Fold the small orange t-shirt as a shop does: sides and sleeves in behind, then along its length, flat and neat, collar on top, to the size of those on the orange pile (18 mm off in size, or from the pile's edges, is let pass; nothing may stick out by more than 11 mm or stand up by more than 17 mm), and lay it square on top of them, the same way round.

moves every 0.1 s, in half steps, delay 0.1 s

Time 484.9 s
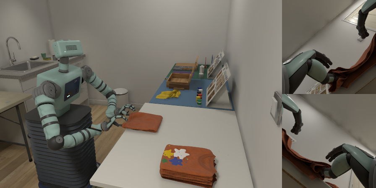C520 R470661556597524493523403493030t513518604i518561605m503562606e378660502 L482660591587524457477597506029t513482605i518440605m504440605e429661684

R497494501
R497494501 L500494500
Ri500499500 Lt500499500
L497496501
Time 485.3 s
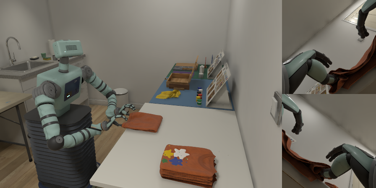C520 R470660556597524493523403493034t513516604i518563605m503563605e378660502 L482660591587524457477597506034t513484605i518437605m504438605e429661684

hold
hold
hold
R490496502 L489496504
R482496505 L481496507
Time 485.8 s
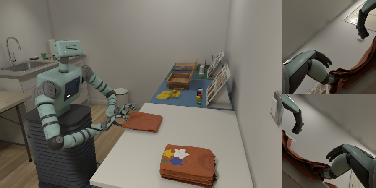C520 R470660556597524493523403493034t513516604i518562605m503563605e378660502 L481660591587524457477597506033t513483604i518438605m504438605e429661684

R477496507 L476498509
R475496506 L474498508e497500507
R475498506 L474498508
R477498507 L474498508
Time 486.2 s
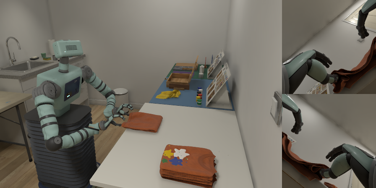C520 R466660557597524493524403493034t513516604i518562605m503563605e375661502 L477660592587524457477597506033t513483604i518438605m504438605e427661686

R477498507 L474500508
R477502507 L474502508
R477504507e494502499 L474504508
R480504506 L477508507
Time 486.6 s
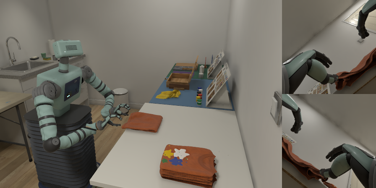C520 R461661559597524493524403493034t513516604i518562605m503563605e372662502 L471660594587524457477597506033t513483604i518438605m504438605e425663688

R482506505 L480508506
R484506506 L480508506
R489502504
hold
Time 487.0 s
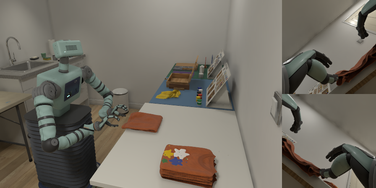C520 R457663560597524493524403493034t513516604i518562605m503563605e370663502 L467663595587524457477597506033t513483604i518438605m504438605e422664690

hold
hold
R499502497500498500500 L505500503498504499500
R498506495501496498500 L514500507497510501500
R496508494501494498500 L519500507497512501500
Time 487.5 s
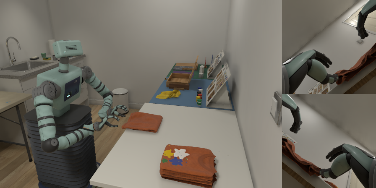C520 R457663560597524494524403493034t513516604i518562605m503563605e370663501 L467663595587523456477597506033t513483604i518438605m504438605e422664690

R496508494500494500500 L520502505497512501500
R496508494500496500500 L519500502497510501500
R496510494500496500500 L518498500497508501500
R498510495 L518498495500506500500e520486496
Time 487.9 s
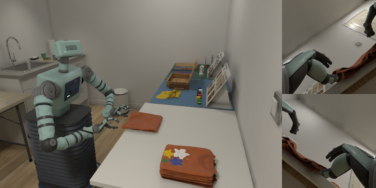C520 R456666558597523498523403494034t513516604i518562605m503563605e369661500 L472664596582523448477597506033t513483604i518438605m504438605e425660693

R498508495501498498500 L519496493
R497508496 L519496493500500500500
R497506496 L516498494
R496506498500498500500 L514496493
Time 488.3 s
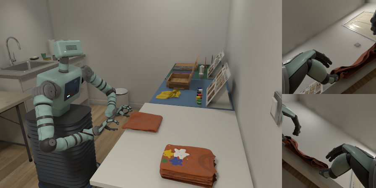C520 R456668557597523500523403494034t513516604i518562605m503563605e368661499 L475664595581523445477597507033t513483604i518438605m504438605e428658692

R496506498 L514496493
R498502499 L509496495
hold
hold
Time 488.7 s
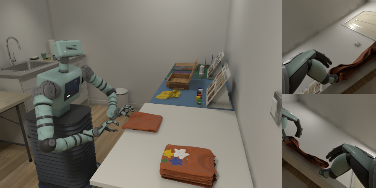C520 R456670557597523501523403494034t513516604i518562605m503563605e368661499 L479664593581523445477597506033t513483604i518438605m504438605e430658690

hold
L497498496
L495498491
L494498489
L494498489
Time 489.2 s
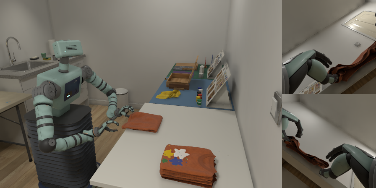C520 R456670557597523501523403494034t513516604i518562605m503563605e368661499 L479664592581523446477597506033t513483604i518438605m504438605e430658689

L494498489
L494498489
L495498487
L495496487
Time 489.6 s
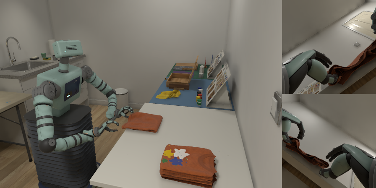C520 R456670557597523500523403494034t513516604i518562605m503563605e368661499 L478664589581523446477597506033t513483604i518438605m504438605e429660687

L493496486
L493496488
L494496489
L496498489e506500487
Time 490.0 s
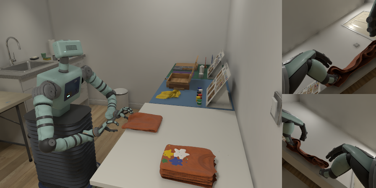C520 R456670557597523500523403494034t513516604i518562605m503563605e368661499 L477664586581523446477597506033t513483604i518438605m504438605e429661684

L496498489e508500488
L495496491
L495496496
hold
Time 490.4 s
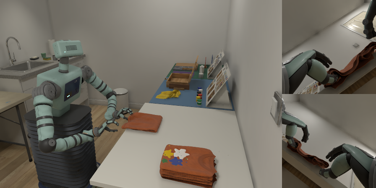C520 R456670557597523500523403494034t513516604i518562605m503563605e368661499 L477664584581523446477597506033t513483604i518438605m504438605e430661682

hold
hold
hold
R499496502500502500500 L492496503
L484494506
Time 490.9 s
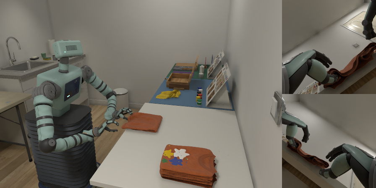C520 R456670557597523500523403494034t513516604i518562605m503563605e368661499 L476664584581523446477597506033t513483604i518438605m504438605e430661682

R498496504499502502500 L482494509500498500500
L482496509
R497496505500502500500 L481496509501498498500
L480498510501496498500
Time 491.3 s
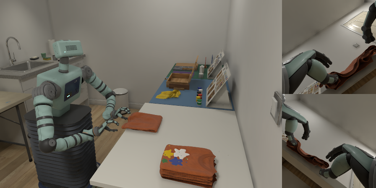C520 R456670557597524499524403494034t513516604i518562605m503563605e368662499 L472664585581523446477597506033t513483604i518438605m504438605e428662683

R497496505501502498500 L481500513
R498496508499502497500 L480500515501496498500
R498496508 L482500516501494498500
R499494506498502499500 L484500515500494500500
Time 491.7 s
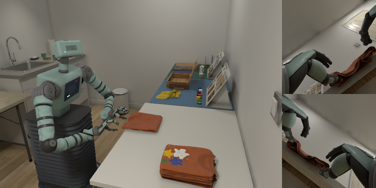C520 R456670558597523497522403494034t513516604i518562605m503563605e368663501 L468664588583523449477597506033t513483604i518438605m504438605e425664685

R499494506499504497500 L487504514501494498500
R499496506 L488508512502494496500e495502502
R497496505498502499500 L490510513502494496500
R497494505498504499500 L493510514499494497500
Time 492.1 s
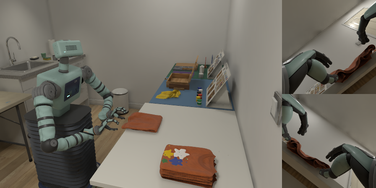C520 R456669560598521495521402494034t513516604i518562605m503563605e368664503 L466666591586522453478597506033t513483604i518438605m504438605e423665686

R499494506 L496512514499496497500
R499496506 L497512512501496498500
L497506507
hold
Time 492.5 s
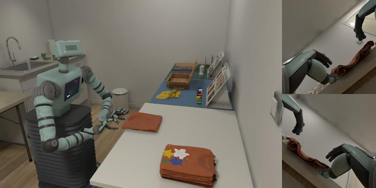C520 R456669561598521494521402494034t513516604i518562605m503563605e369665504 L465669594588521456480598506033t513483604i518438605m504438605e420666687

hold
hold
R504498500t500495500i500506500m500505500 L503496499t500506500i500495500m500494500
R509498500t500489500i500511500m500511500 L508498497498502499500t500512500i500489500m500488500
R512498499501498498500t500489500i500511500m500511500e516494499 L511498494i500489500m500489500
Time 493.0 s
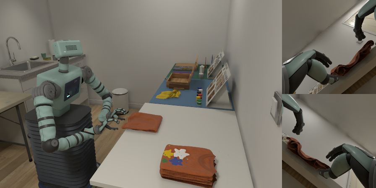C520 R456669561598521494521402494036t513515604i518563605m503564605e369665504 L465669594588521456480598506035t513484604i518437605m504437605e420666687

R512498499 L511498494500504500500
R513498500498498499500 L511498494500504500500
R513498500498496499500 L511498494
R512498497 L511496494500502500500t500501500
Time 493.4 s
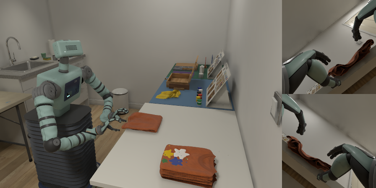C520 R460669560598520495520402495057t513505604i518574605m503574605e372664504 L469669592587520454480598505056t513495605i518426605m504426605e422665686

R512496497 L514496493
R514496498 L514496493
R516496499 L513498495
R514496498 L513498495
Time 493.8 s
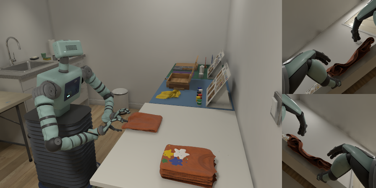C520 R464669560598520496520402495057t513504604i518574605m503574605e374663504 L472669591586520453480598506057t513496604i518426605m504426605e424665685

R512498497 L513496495
R512498497 L513496495
R512496499 L513496495
R512496499 L513496495
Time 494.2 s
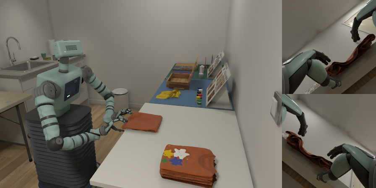C520 R467669559598520496520402495057t513504604i518574605m503574605e376663505 L476669590586520453480598506057t513496604i518426605m504426605e425664683

R512496497 L512498497
R510498498 L510498498
R508498497 L510496498
R505496498
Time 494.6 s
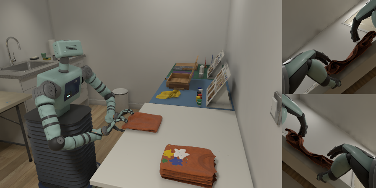C520 R470669559598520496520402495057t513504604i518574605m503574605e377663505 L478669589586520453480598506057t513496604i518426605m504426605e426664682

hold
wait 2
R497496501t500506500i500496500m500495500 L498496499t500495500i500506500m500505500
R497494501 L498494499
Ri500496500m500495500 L497494501t500495500i500506500m500505500
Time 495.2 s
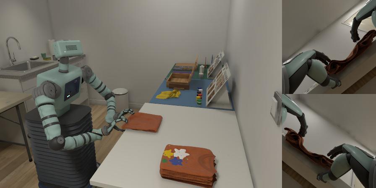C520 R470669559598520496520402495055t513505604i518573605m503574605e378663505 L479669589586520453480598506055t513495605i518427605m504427605e427664682

R497494501t500505500i500495500m500495500 L497494501t500496500i500505500m500505500
R497494501t500504500i500495500m500495500 L497494501t500496500i500505500m500505500
R497494501t500504500i500495500m500495500 L497492501t500496500i500505500m500505500e509494500
R497494501503500499500t500504500i500495500m500495500 Lt500496500i500505500m500505500
